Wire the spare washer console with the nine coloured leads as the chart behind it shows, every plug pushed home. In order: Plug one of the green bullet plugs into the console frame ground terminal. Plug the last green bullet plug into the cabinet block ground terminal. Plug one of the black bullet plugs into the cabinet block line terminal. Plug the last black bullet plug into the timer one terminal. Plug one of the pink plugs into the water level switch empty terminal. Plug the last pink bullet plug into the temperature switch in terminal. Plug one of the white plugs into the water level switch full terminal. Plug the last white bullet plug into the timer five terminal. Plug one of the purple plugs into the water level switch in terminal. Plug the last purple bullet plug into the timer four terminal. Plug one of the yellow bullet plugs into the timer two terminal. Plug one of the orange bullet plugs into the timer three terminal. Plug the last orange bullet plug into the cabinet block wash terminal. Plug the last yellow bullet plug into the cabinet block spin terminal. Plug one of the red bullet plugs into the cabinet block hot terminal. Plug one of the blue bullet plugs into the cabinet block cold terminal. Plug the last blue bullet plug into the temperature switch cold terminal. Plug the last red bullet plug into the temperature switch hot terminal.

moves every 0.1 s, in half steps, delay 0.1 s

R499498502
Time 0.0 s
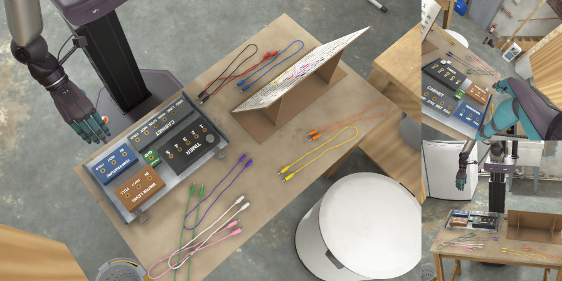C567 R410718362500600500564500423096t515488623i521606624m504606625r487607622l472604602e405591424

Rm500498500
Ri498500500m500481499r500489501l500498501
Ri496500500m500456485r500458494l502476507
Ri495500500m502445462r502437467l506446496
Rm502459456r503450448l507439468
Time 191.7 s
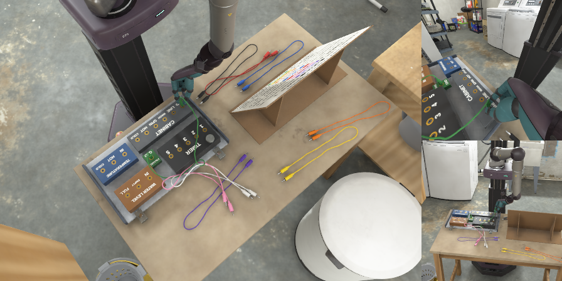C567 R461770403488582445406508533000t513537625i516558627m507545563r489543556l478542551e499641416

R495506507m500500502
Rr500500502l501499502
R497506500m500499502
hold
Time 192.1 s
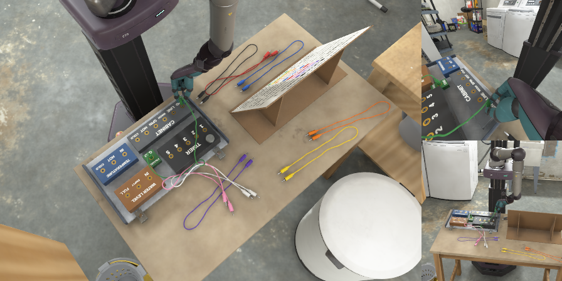C567 R460771404488582445406508533000t513536625i516558627m507545565r490542558l479541553e499641417

hold
hold
R498502499
R498504499
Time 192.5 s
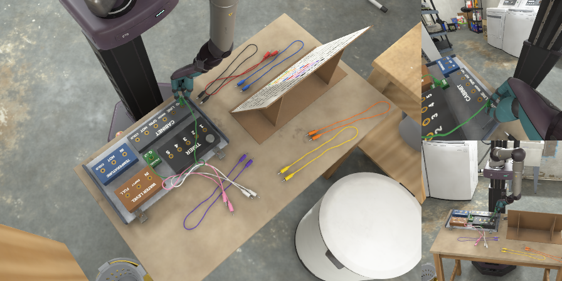C567 R460772404488582445406508533000t513536625i516558627m507544566r490542558l479541553e499642417

hold
hold
R497502500t501511497i501488496
Rt501512497i502487496
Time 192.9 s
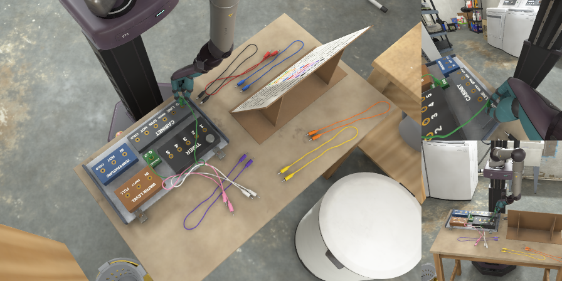C567 R460772404488582445406508533000t513537625i516558627m507544566r490542558l479541553e499642417

Rt501514496i502486495m500501498r500500499l500501499
Rt502516495i503485495r500500498
Rt502517494i502484494l500501498
Rt503518494i503483494m500500499r500501498
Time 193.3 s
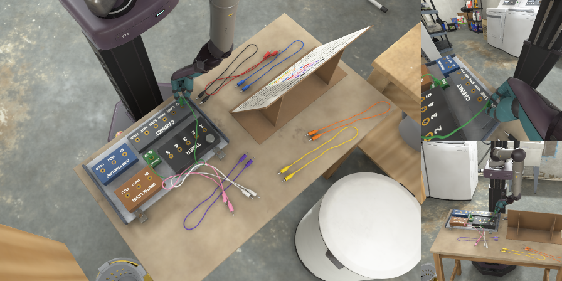C567 R460772404488582445406508533000t513536625i516557627m507545564r490542557l478541552e499642417

Rt503522492i504479492
R498500499t503523491i504478491
R498502496t503521492i500481492m500500499
R496504495t504510497i496491496
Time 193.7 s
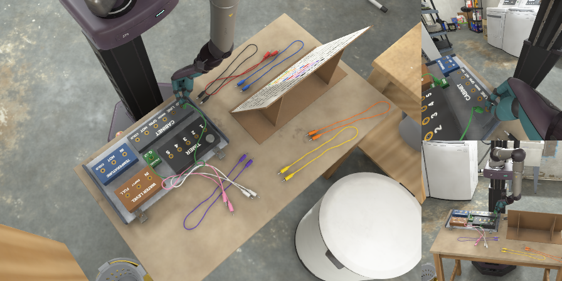C567 R461772404488582445406508533000t511547622i521547624m507545563r490543556l478542551e499642417

R497506498t506508497i499491496
R497508500t506509496i499490495
R497506500t508511495i502488494
hold
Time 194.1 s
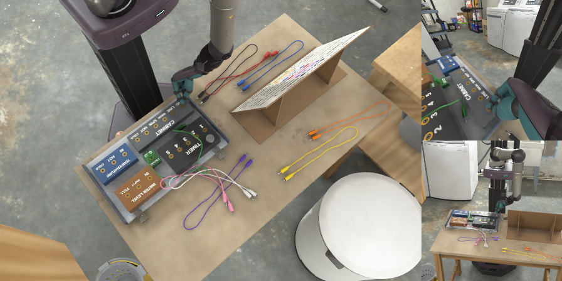C567 R460773404488582445406508533000t508548621i518545623m507545563r490543556l478542551e500643416

Rt509511496i502490495
Rt508508498i501493497m500501499r500500499l500501499
Rt507499501i500502501m500501498r500501498l500501498
Rt506497502i500504502m500500501r500499500l501500500
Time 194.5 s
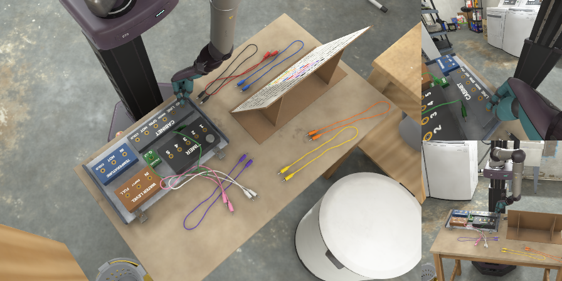C567 R460774404488582445406508533000t508548621i518545623m507545562r490543555l478542550e500644416

Rm500499503r500499503l501498503
Rt506498501i501503501m500499505r500498504l501498504
Ri501502501r500499503
Rm500499503r500499502l500500502
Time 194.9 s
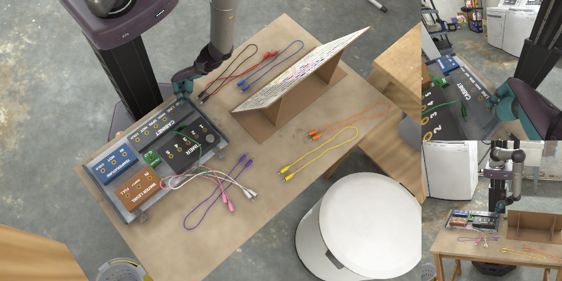C567 R460774404488582445406508533000t508546622i519547624m507545565r490542558l478541553e500644416

Rt505498500
Rr500500501
hold
Rt504498501i500503501l501499501
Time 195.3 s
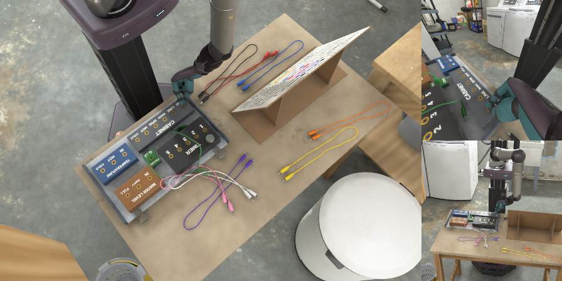C567 R460774404488582445406508533000t509545621i519547624m507544567r490541560l478541554e500644416

Ri501503501
hold
hold
hold
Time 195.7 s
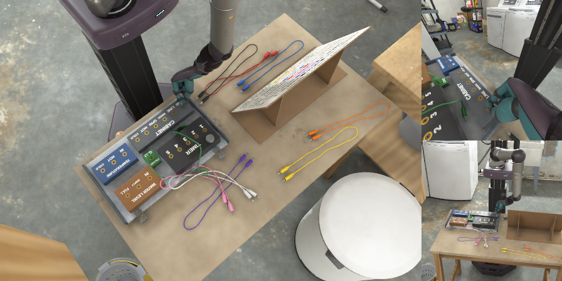C567 R460774404488582445406508533000t509545621i520547624m507544567r490541560l479540555e500644416

Rt503498500i500503501
hold
hold
hold
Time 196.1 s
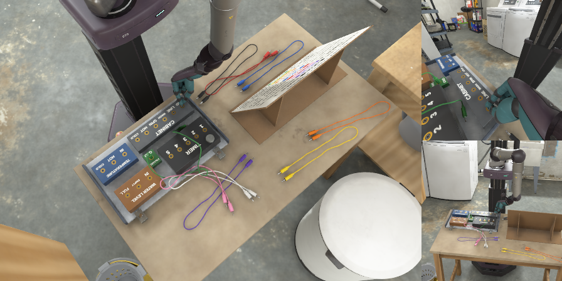C567 R460774404488582445406508533000t509544621i520548625m507544567r490541560l479540555e500644416

hold
Ri500502501
hold
hold
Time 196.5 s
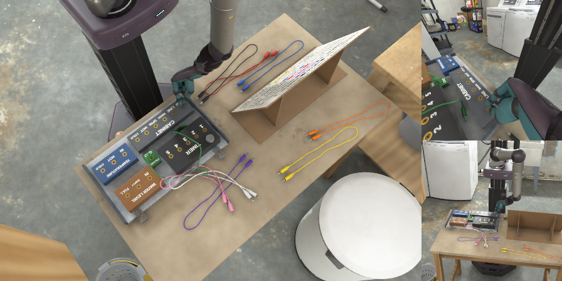C567 R460774404488582445406508533000t511543621i520551626m507544567r490541560l479540555e500644416

Rt502505499i501494498m500500501
Rt503512496i502487494m500500499r500500499l500501499
Rm500500497r500501497l500501498
R499494502t502506498i499494497r500500498
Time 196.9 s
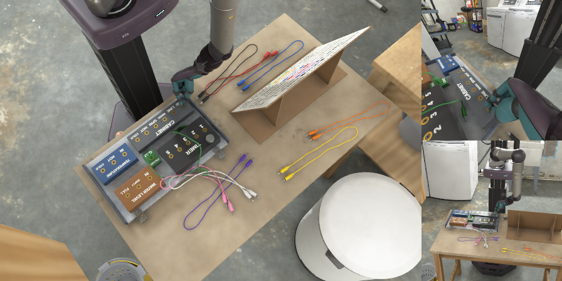C567 R460774404488582445406508533000t512549620i524543623m507544567r490541560l478540554e500644416

R501480508t501493502i498505502m500500502r500499501l501499501
R510464510501502498500t501481504i497517504m499500506r500499505l500499502
R530454506500504497500t500477504i496523504m499501507r500499504l500499506
R555452492499510492500i498521503m500500506
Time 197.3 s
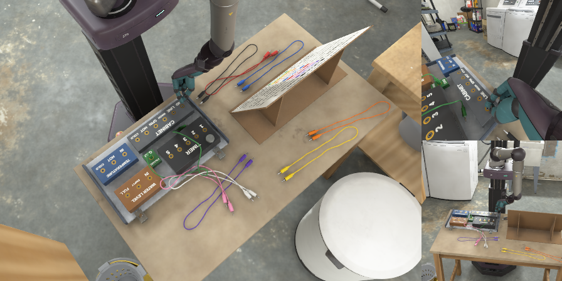C567 R462770405488583445406508534000t511541621i521551625m506543570r490541561l478540555e499641417

R582462470498520486500t501491501i498511501r500500502
R598464455497530483500i499503500r500500502
R597448449497536480500t502500501i499500500r500500502
R581426455495540479500i498499500r500500502
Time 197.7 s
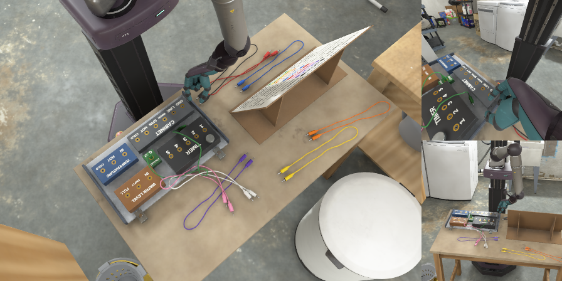C567 R476763400487583445412516544013t513527623i519567626m507543574r490540564l478539559e494633412

R552404471495544479500
R527394482496546482500i498499499
R510392493497546483500
R502396494497546483500t501501500i498499499e423414502
